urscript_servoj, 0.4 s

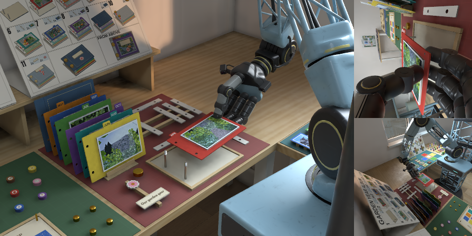R joints 17 43 -21 117 51 92 9, 500 -70 91, -11 91 -39, 4 -39 -92, 0, tips 0 5 168, 30 25 177, 0 25 177, -30 26 177. Torso joints 361. Camera -335 735 747, 68 -54 -50, -62 -78 0
servoj([0.3028, 0.7476, -0.3646, 2.0451, 0.8925, 1.6021, 0.1508])
rq_move(255)
set_thumb([0.000, 0.005, 0.168])
set_index([0.030, 0.025, 0.177])
set_middle([0.000, 0.025, 0.177])
set_ring([-0.030, 0.026, 0.177])
set_torso([0.361])

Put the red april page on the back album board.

servoj([0.2678, 0.7227, -0.3412, 2.1009, 0.9280, 1.5581, 0.1539])
set_thumb([0.000, 0.014, 0.163])
set_index([0.030, 0.010, 0.171])
set_middle([0.000, 0.011, 0.171])
set_ring([-0.030, 0.011, 0.172])
